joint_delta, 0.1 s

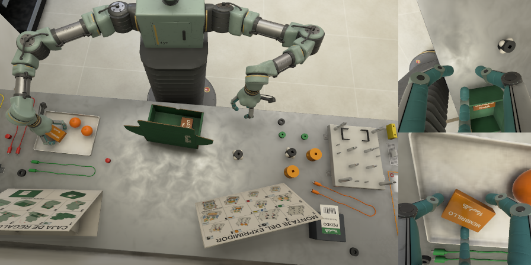R joints 96 70 -106 72 124 -96 -30, 470 -575 19, 0 0 -100, 50 87 0, 82, tips 0 -49 147, 42 25 147, -42 25 147. L joints 116 64 -101 123 134 -108 -72, 415 310 160, 14 -1 -99, 96 26 13, 44, tips 0 30 147, 26 -15 147, -26 -15 147. Torso joints 330. Base. Camera 830 87 1149, -30 2 -95, 1 100 2

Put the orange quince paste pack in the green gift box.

R500499499500500501500492t500505500i497497500m504498500 L500499500499500500500499t500500500i500500500m500500500 B500500500
